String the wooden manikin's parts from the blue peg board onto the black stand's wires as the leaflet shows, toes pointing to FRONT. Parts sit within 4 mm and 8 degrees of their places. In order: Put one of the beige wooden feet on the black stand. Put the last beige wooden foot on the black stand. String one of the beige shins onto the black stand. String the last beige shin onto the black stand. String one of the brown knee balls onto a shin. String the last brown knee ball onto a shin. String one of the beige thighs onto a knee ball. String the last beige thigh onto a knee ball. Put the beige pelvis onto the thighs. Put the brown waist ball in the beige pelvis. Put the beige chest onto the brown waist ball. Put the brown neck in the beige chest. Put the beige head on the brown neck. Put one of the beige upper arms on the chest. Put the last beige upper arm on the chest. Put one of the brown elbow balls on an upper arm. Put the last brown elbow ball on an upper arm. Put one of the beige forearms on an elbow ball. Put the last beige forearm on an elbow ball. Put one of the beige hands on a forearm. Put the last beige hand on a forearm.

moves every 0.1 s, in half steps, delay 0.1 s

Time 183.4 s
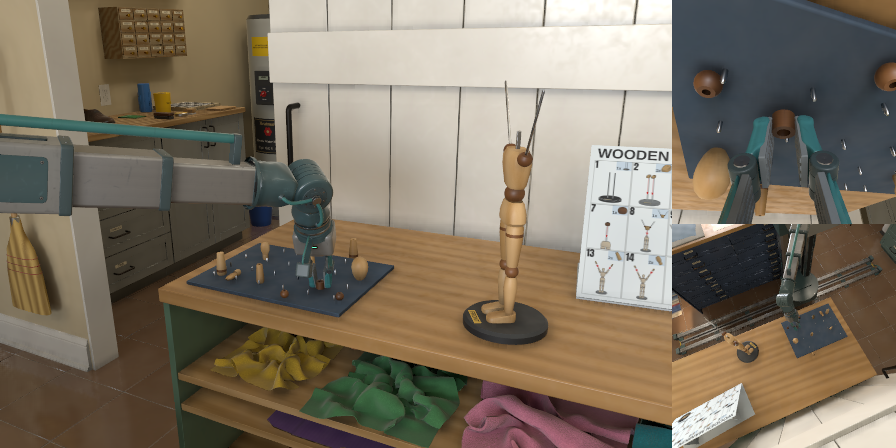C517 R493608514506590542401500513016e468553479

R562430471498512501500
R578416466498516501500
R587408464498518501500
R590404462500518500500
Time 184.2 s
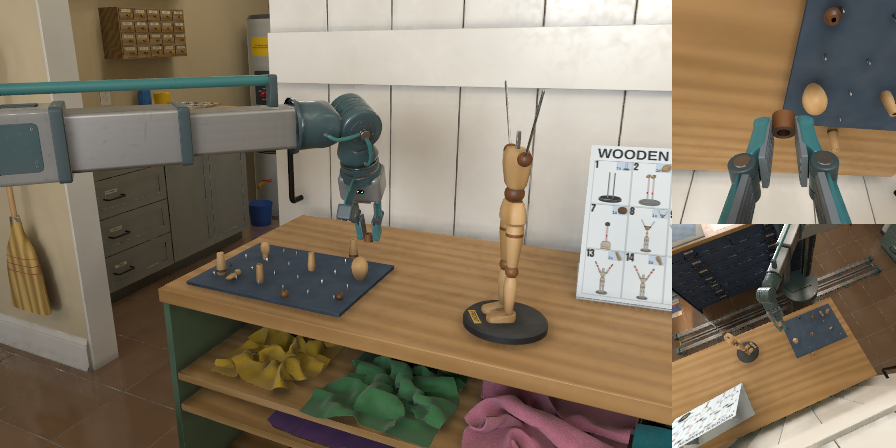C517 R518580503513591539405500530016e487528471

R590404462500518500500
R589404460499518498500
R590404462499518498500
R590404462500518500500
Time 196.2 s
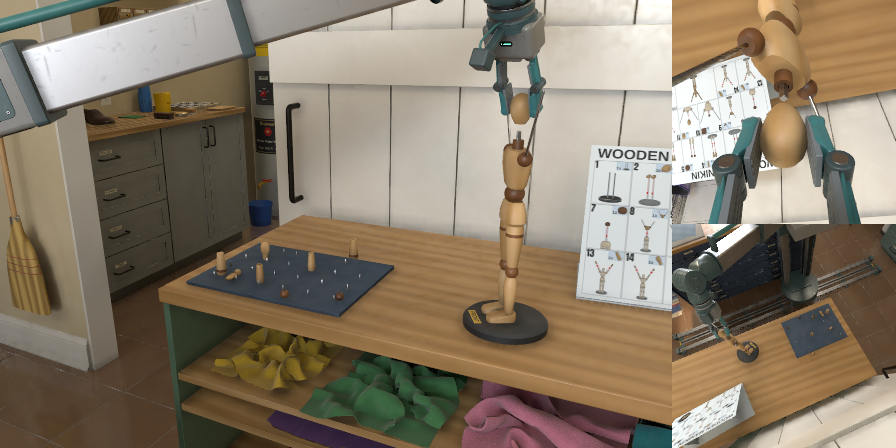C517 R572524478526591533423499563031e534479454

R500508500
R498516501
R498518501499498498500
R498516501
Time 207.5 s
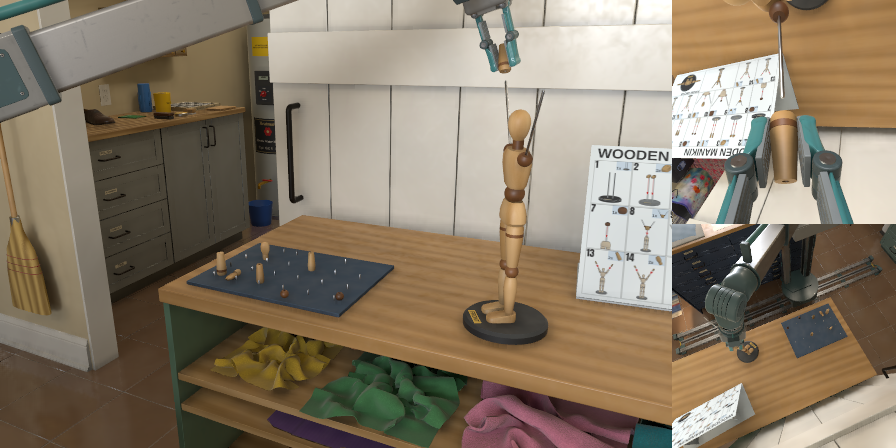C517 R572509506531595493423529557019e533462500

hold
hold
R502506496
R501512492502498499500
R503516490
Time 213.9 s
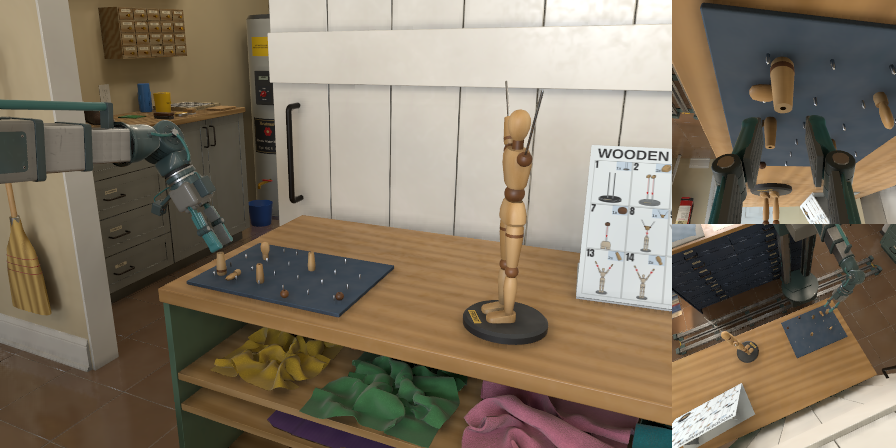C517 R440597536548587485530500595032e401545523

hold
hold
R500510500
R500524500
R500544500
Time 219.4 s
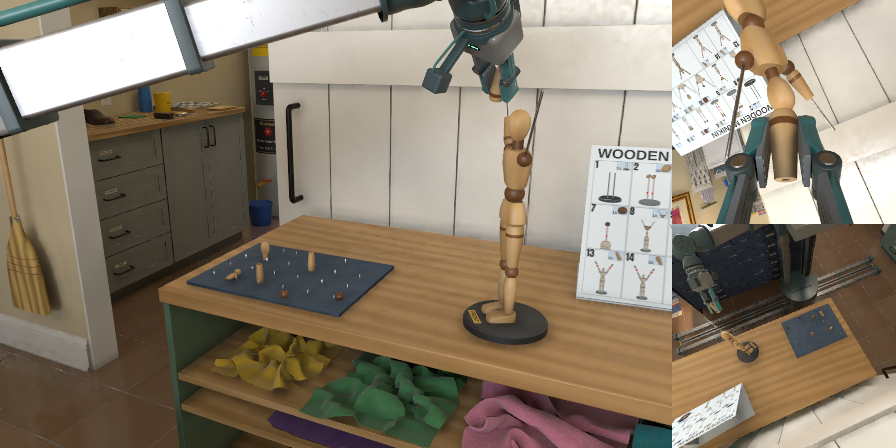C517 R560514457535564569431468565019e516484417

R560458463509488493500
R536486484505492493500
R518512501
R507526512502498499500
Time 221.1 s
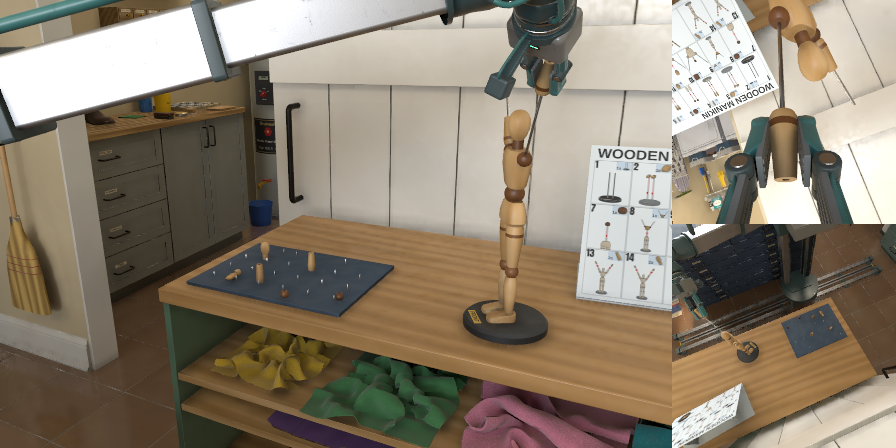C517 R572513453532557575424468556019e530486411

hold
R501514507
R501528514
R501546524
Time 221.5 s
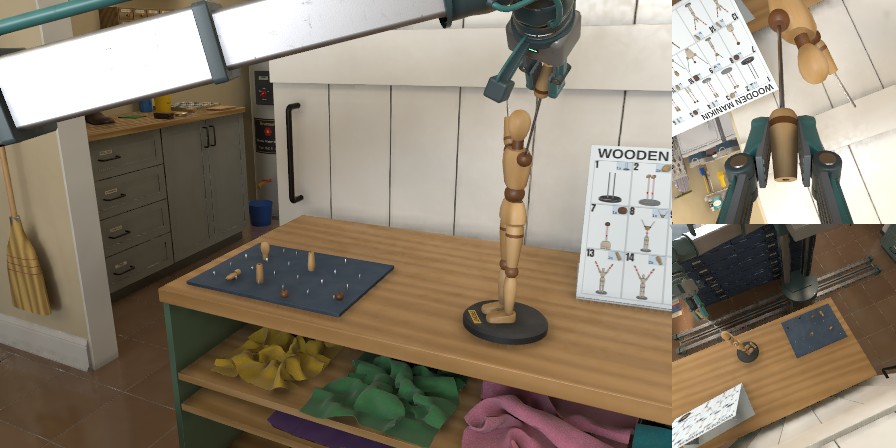C517 R572514454532557575424468556019e530487411

R501558533
R500566536
R500568536499498498500
R500568536
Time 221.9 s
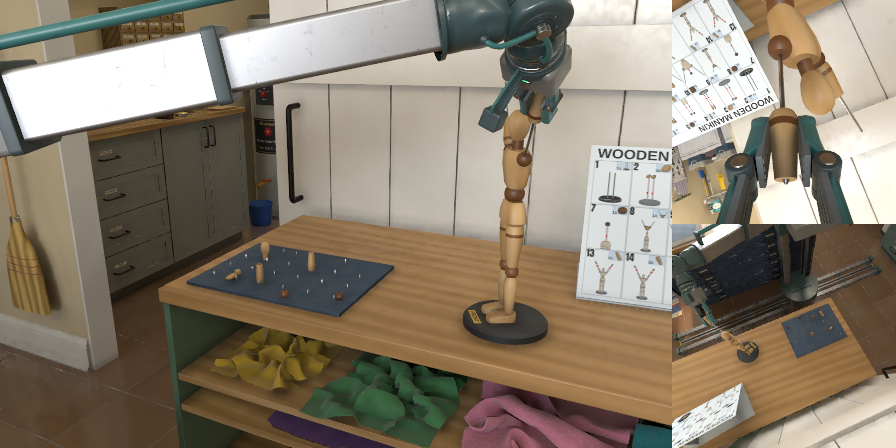C517 R572525460532557576424468556019e529495416

R501562533
R500552528500500500500
R499534518500500500510
R499518508
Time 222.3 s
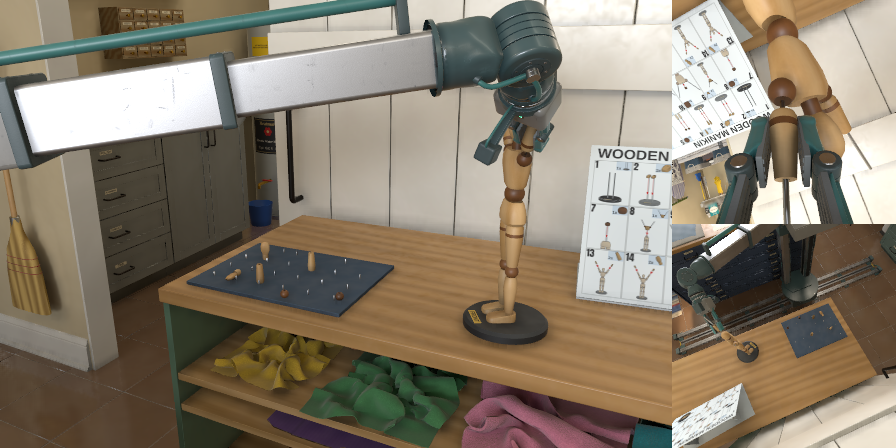C517 R572535465532557576423469556019e530505421

R500508503
hold
hold
hold
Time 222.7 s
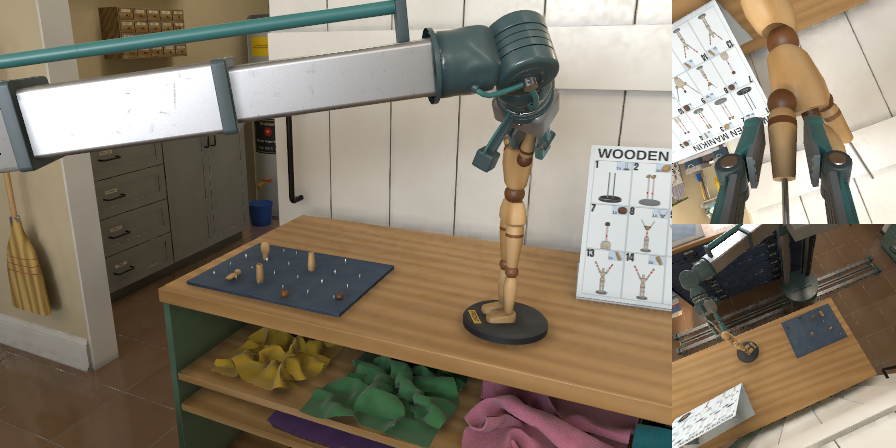C517 R572536466532557576423469556029e529507422

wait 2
R492498486
R479498473
R461504467
R446514474496498498500
R429532500490494497500
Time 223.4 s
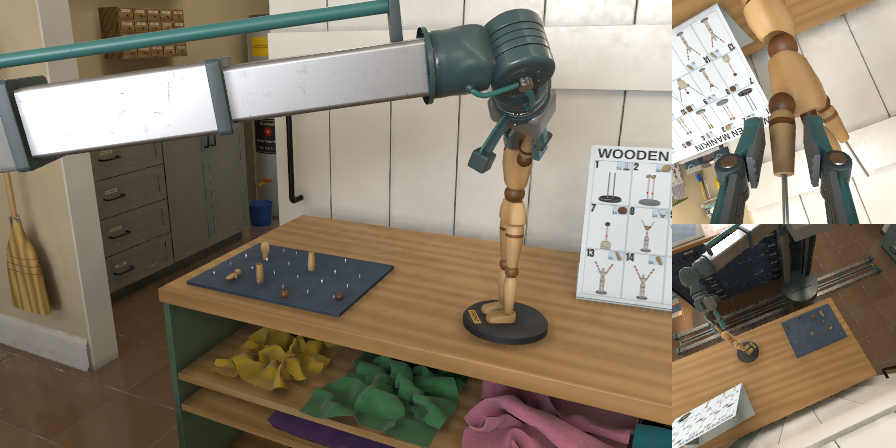C517 R569536462532557576423469556029e526507419

R416548526486492496500
R404558546485490497500
R399562552483490495500
R397564554482490497500
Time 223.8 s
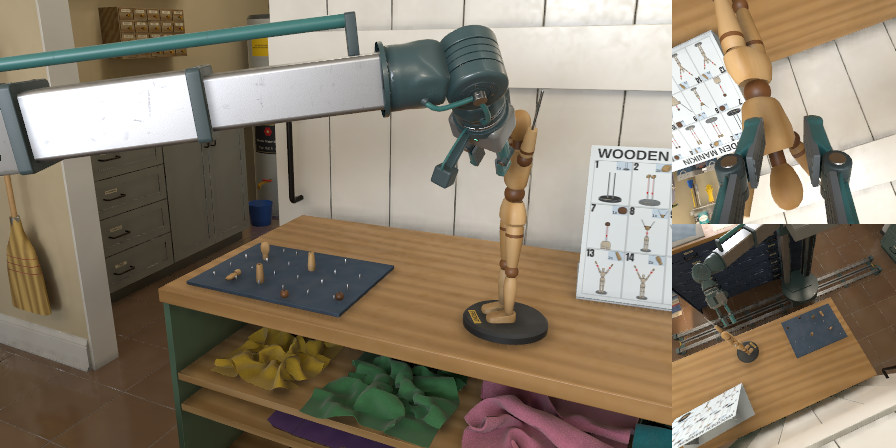C517 R556543465530561573420474555029e514511422

R397566554482488497500
R397566554482488497500
R397564554482488497497
R397564554483488498500
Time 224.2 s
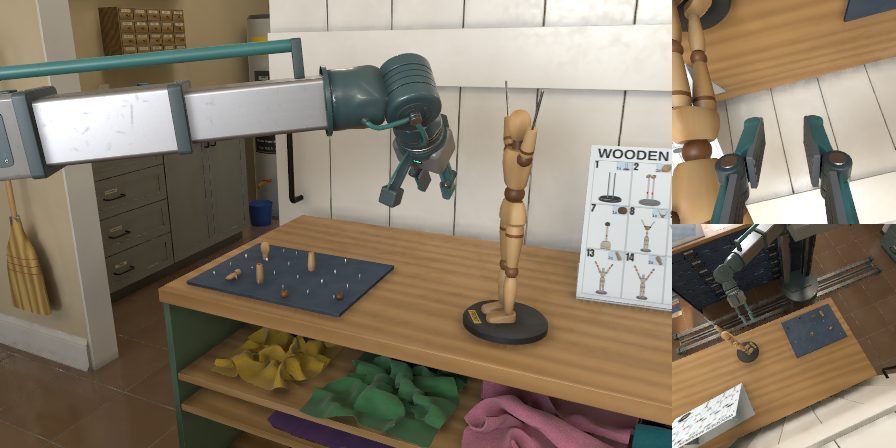C517 R538555474527568568416482551029e498518432

R397564554483488498500
R397564554483488498500
R397564554485488497500
R397566554483486498500
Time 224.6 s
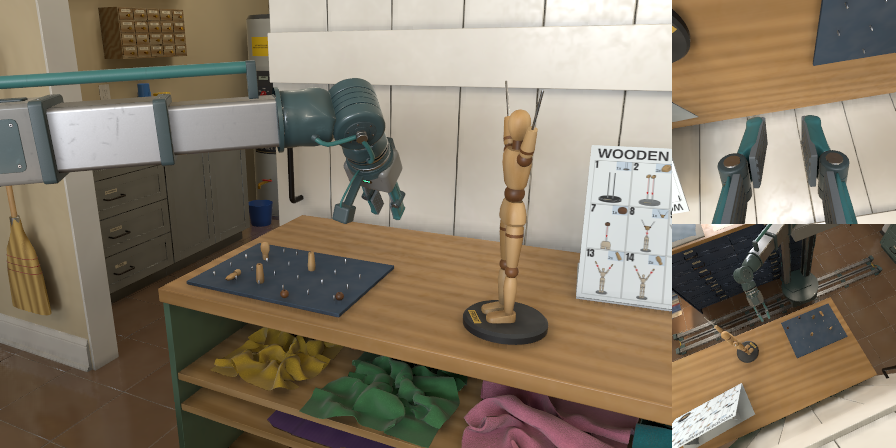C517 R520566484524574563412489547026e482525443

R397566554483486498500
R397564554483486498500
R396564555484486500500
R397562554484486500500
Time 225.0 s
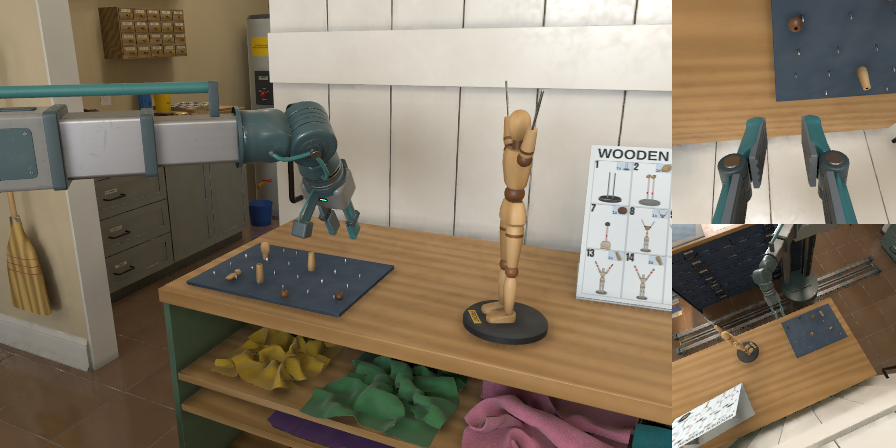C517 R502578493520580557409494541026e466532453

R399564552484486500500
R406558549486488498500
R416554542489490499500
R441552529492492499500
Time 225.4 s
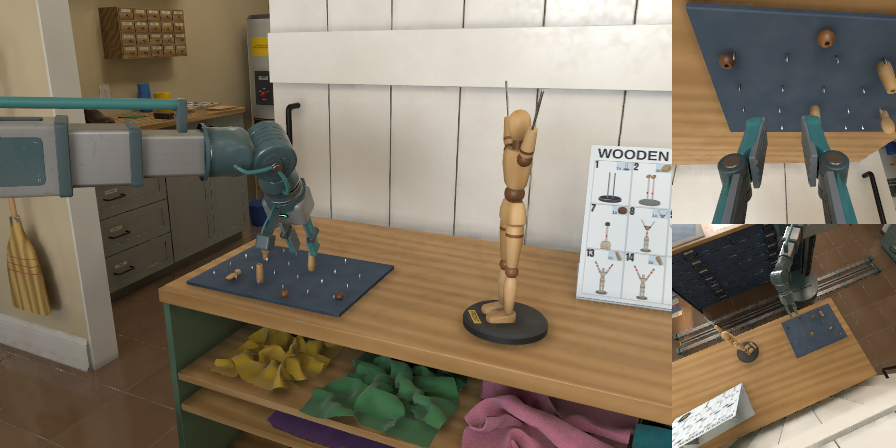C517 R484589502516585550406498533026e452539463

R465552517
R488546507
R497534502
R500520500
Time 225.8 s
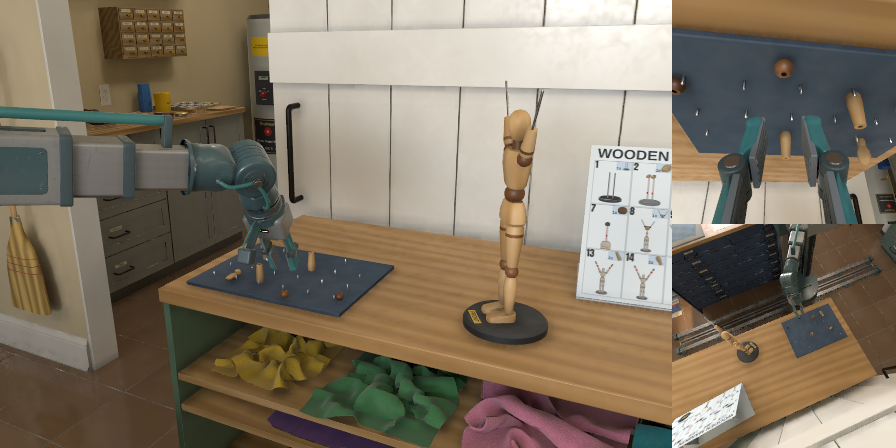C517 R476598506515586548405500530026e445545468

R500508500
hold
hold
R500518500
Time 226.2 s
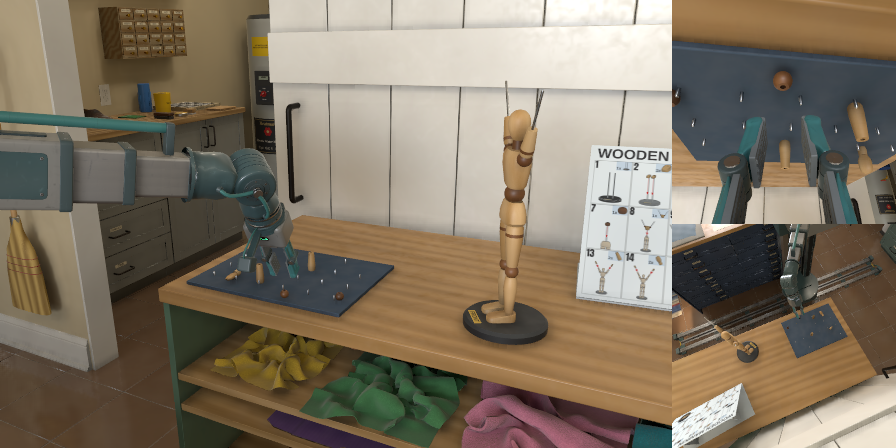C517 R476600506515586548405500530026e445547468

R500536500
R500552500
R500552500
R500538500
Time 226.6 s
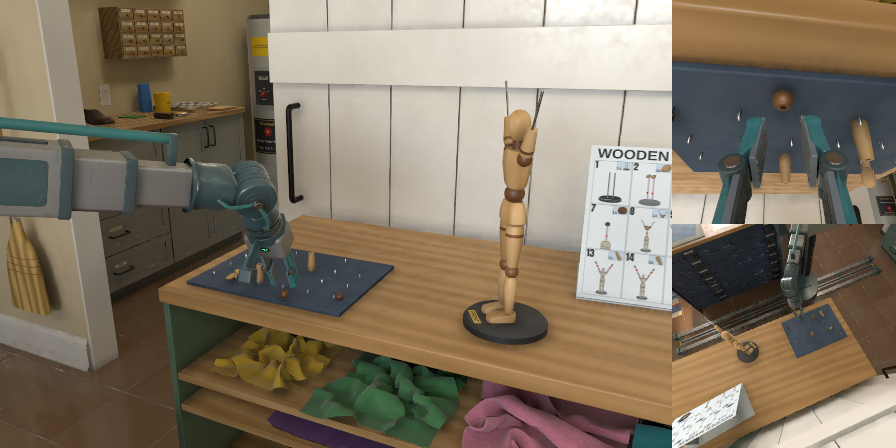C517 R476606507515586548405500530026e446551468

R499522498
hold
hold
R500500500
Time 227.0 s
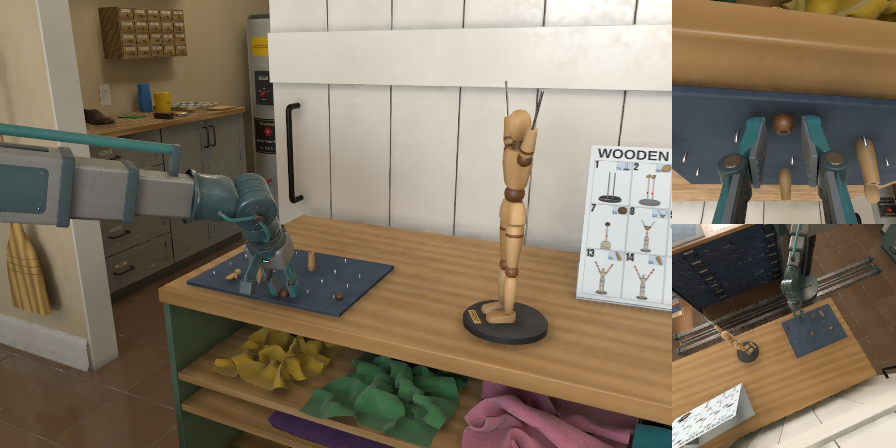C517 R476610506515586548405500530026e446556468

R500500500498500501474
hold
hold
hold
hold
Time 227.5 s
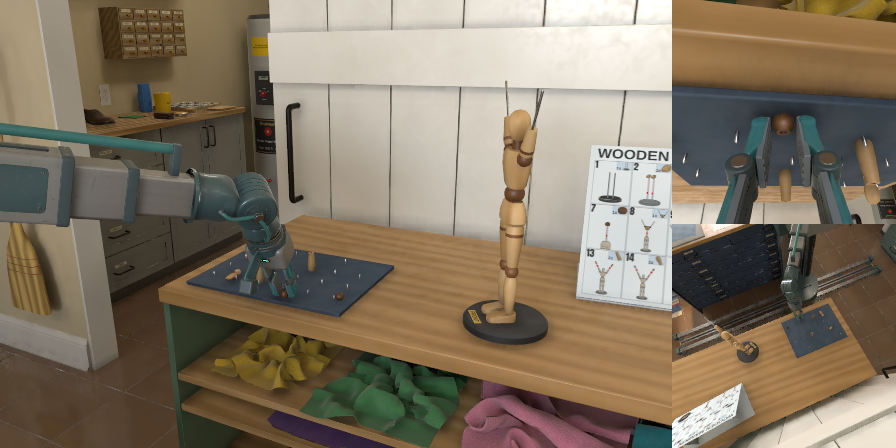C517 R476610506515587547405500530015e446555468

hold
hold
hold
R500486500
R506472501
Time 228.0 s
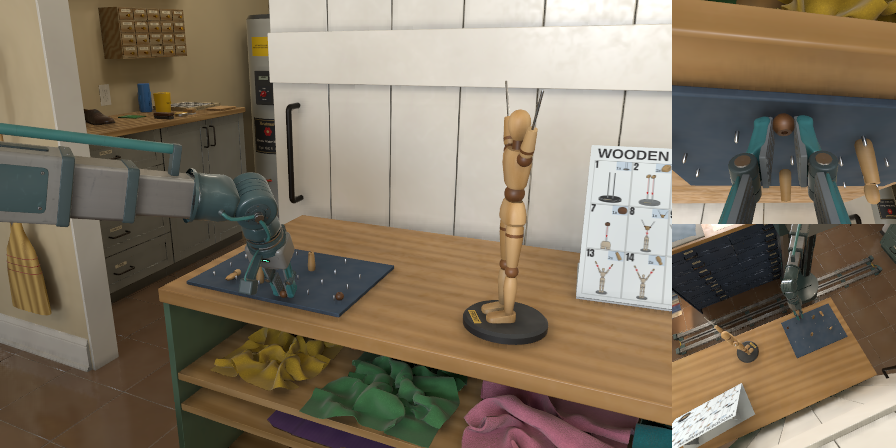C517 R476610506515587547405500530015e446555468

R521456501497500500500
R540446502494502499500
R562430501490504500500
R578418502488506502500
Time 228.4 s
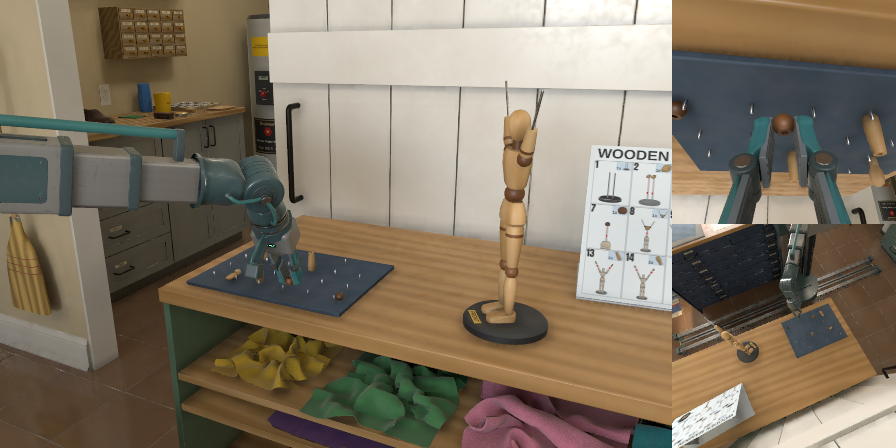C517 R480602506515588545405501530015e448550469

R588408502488506502500
R591406502488506502500
R592406503487506500500
R592406503487506500500
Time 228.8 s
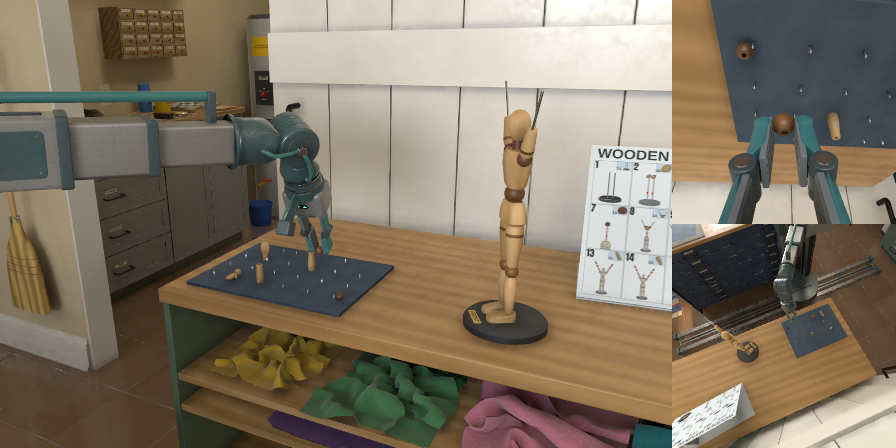C517 R495587507516591538406502534015e462536473

R592406503487506500500
R591406502487506500500
R591406502487506500500
R591404502487506500500
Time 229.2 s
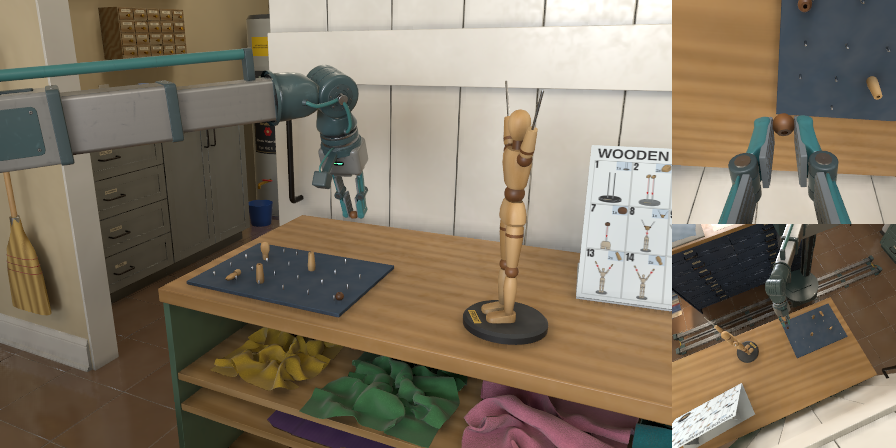C517 R511570507517594531407505537015e477520478

R592404503486508501500
R592404503486508501500
R592406503487506500500
R592406503487506500500
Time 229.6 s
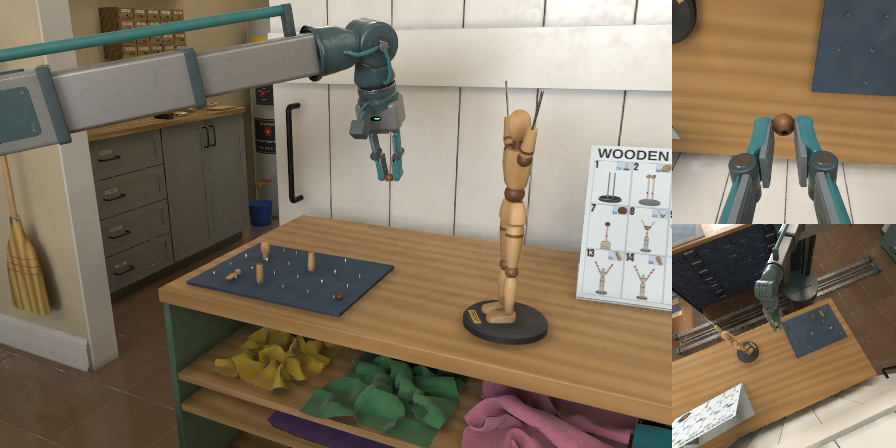C517 R527553508517596522409507540015e493504484

R591406502487506500500
R591404502487506500500
R591406502487506500500
R592404503487506500500
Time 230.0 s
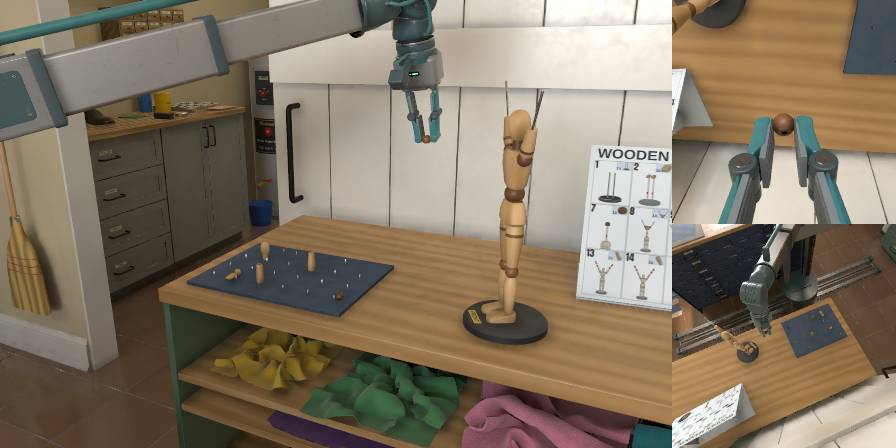C517 R543536508518597514410510543015e509489489

R592406503487508500500
R592404503487508500500
R590406500487506500500
R585410501487506500500
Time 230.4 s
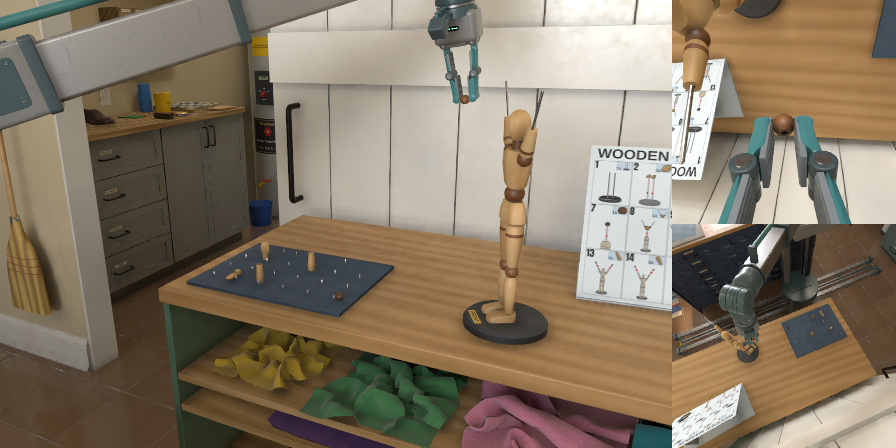C517 R559520509518598506412513546015e525473495

R572426501489504499500
R557444501492504499500
R535478493
R519508485497502500500
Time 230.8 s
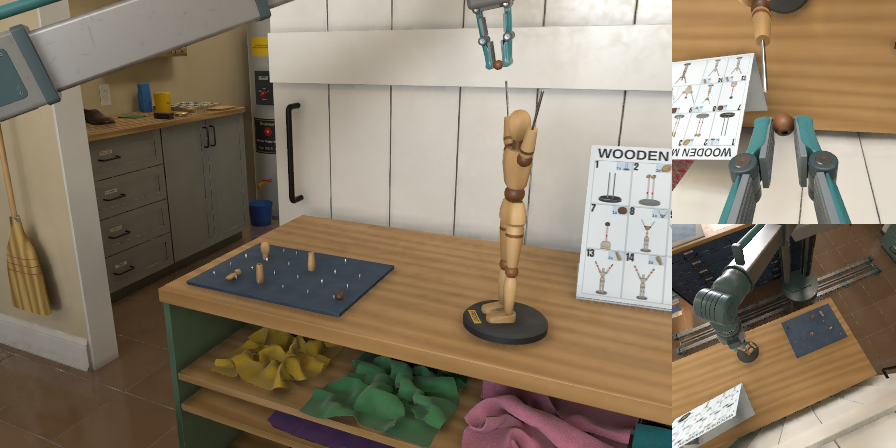C517 R571507509518598499413516547015e538460500

R506526482
R502528486
hold
R499508496
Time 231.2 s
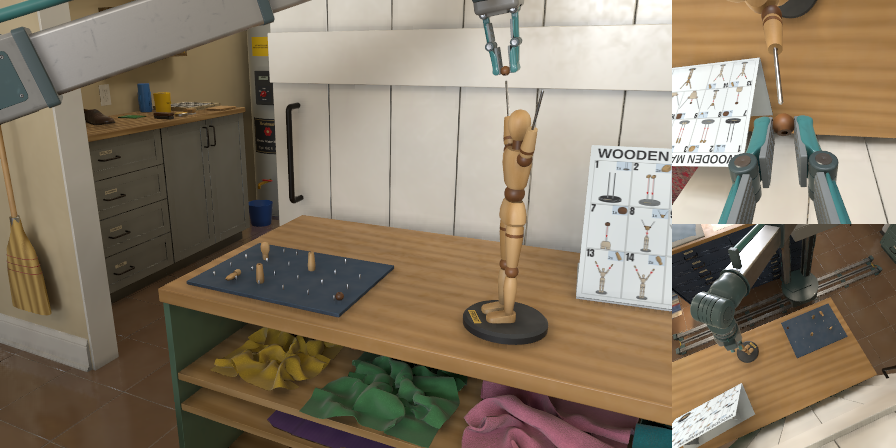C517 R573511506518598498414517548015e540462498

hold
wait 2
R500504497
R501508494
R501512492
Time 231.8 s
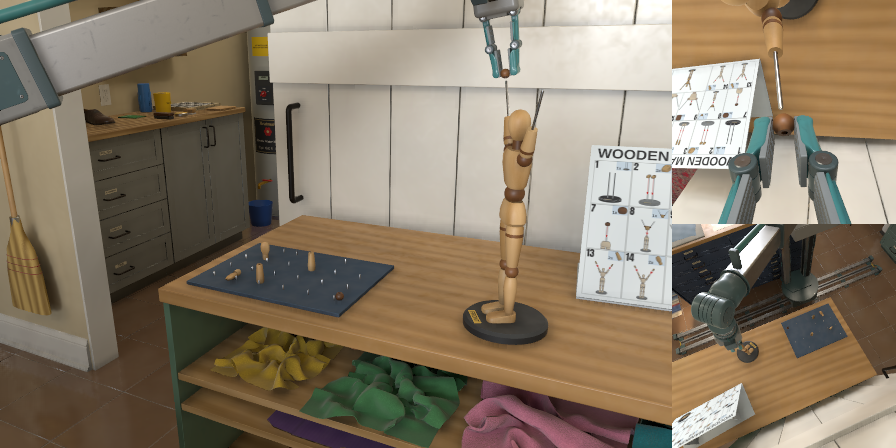C517 R573511506518598498414517548015e540463497

R501510494
R501510494
R500508497
R500506497
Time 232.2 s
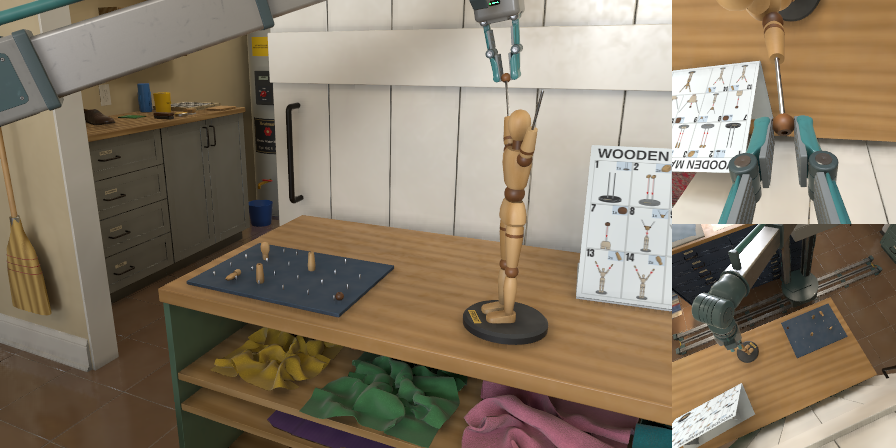C517 R573513504518598498414517548015e540465496

hold
hold
hold
R501514492
R499532483500498497500
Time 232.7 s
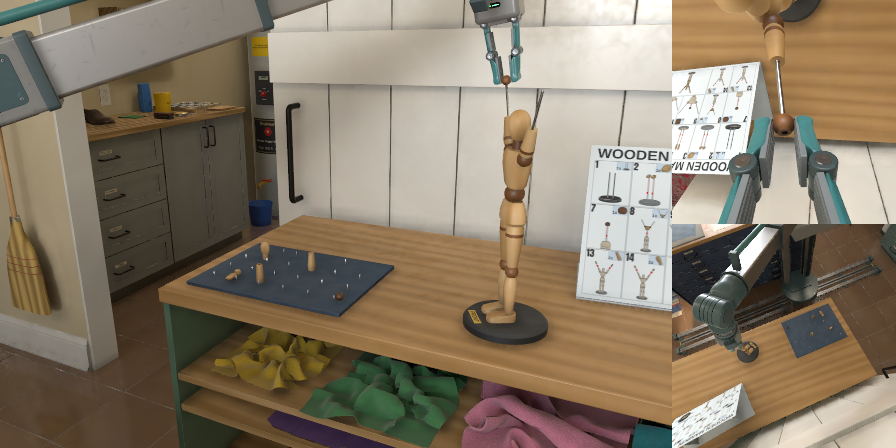C517 R573514504518598498414517548015e540465496

R498552471
R497562467500498500500
R499554470500498500500
R500540477500498500510
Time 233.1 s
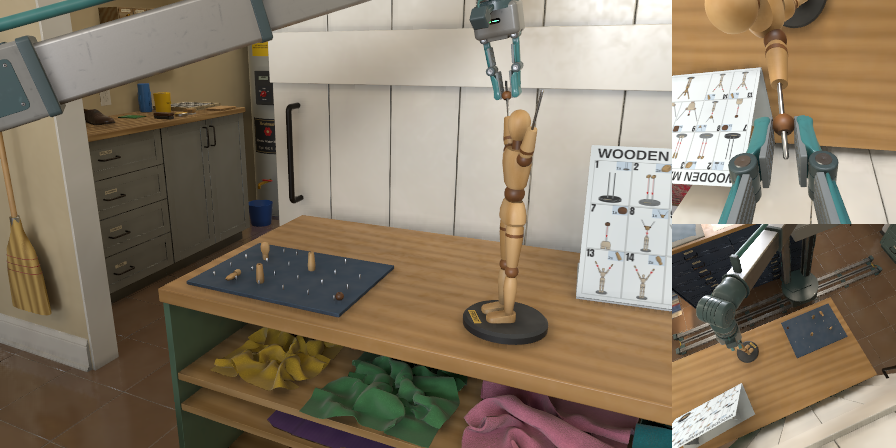C517 R573521500519598498413518547015e539472492

R500522487
R499510496
hold
hold
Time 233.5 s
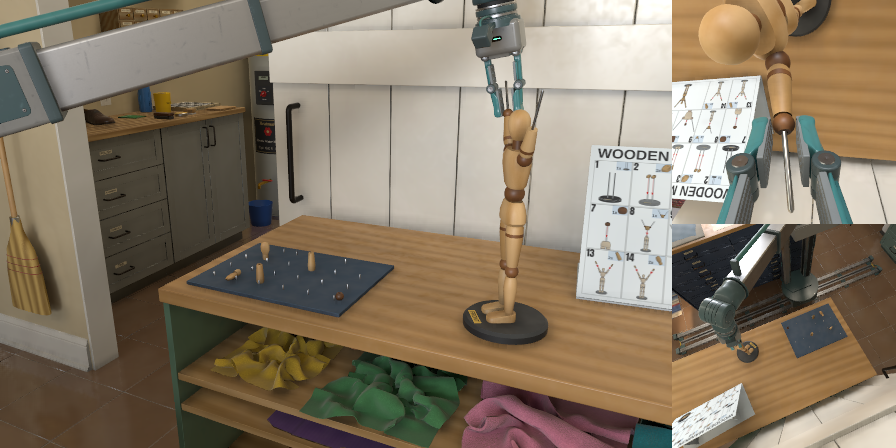C517 R573527497519598499413518546018e539477489

hold
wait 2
R495486491
R485474481
R469470474501502502500
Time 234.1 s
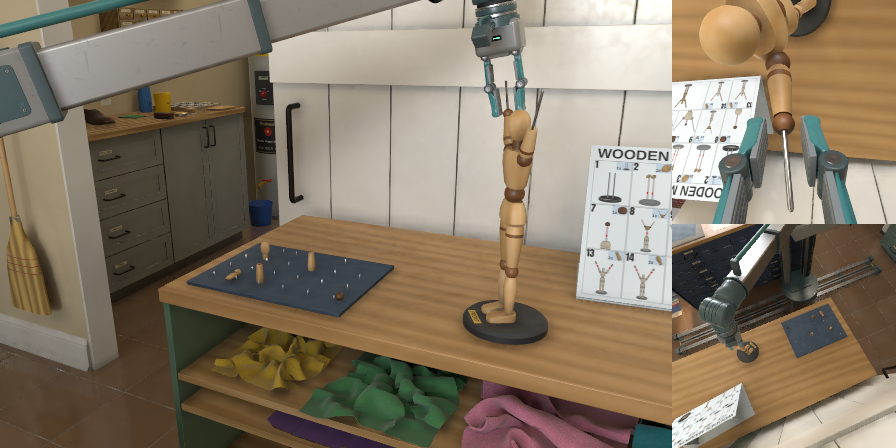C517 R572526497519598499413518546025e539477489

R452484472503506500500
R430516476504510499500
R409546483507514499500
R395566487509518498500
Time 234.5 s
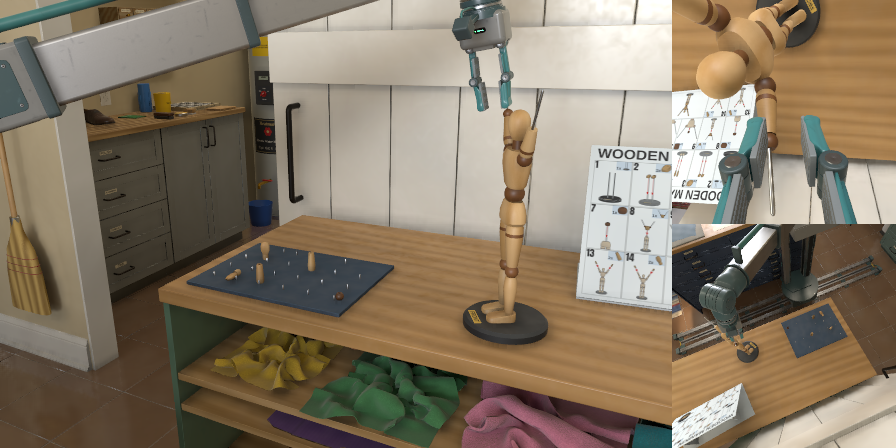C517 R563524492519598500415517550025e532474485

R389576492510520500500
R389582496510520500500
R393588501510518500500
R401594507510518500500
